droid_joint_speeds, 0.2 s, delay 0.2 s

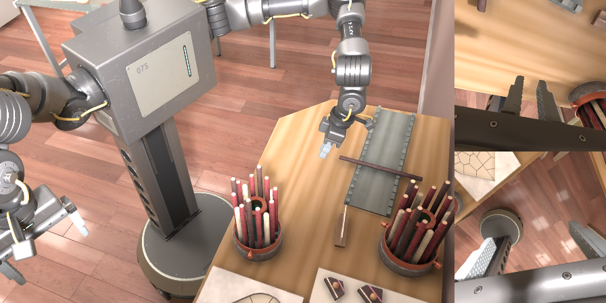R joints -13 140 18 102 -75 46 122, 420 -479 1248, 0 0 -100, 0 -100 0, 110. L joints 103 37 -120 100 -61 22 1, 494 251 942, -19 -21 -96, 47 -87 10, 21. Torso joints 764. Base. Camera 901 -459 1813, -53 44 -73, 71 70 -10

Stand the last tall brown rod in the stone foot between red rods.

[0.00, -0.01, 0.00, 0.00, 0.00, -0.01, 0.00, 0.00, -0.11, 0.19, -0.13, 0.26, 0.02, -0.90, -0.23, 0.81, 0.003, 0.000, 0.000, 0.00]
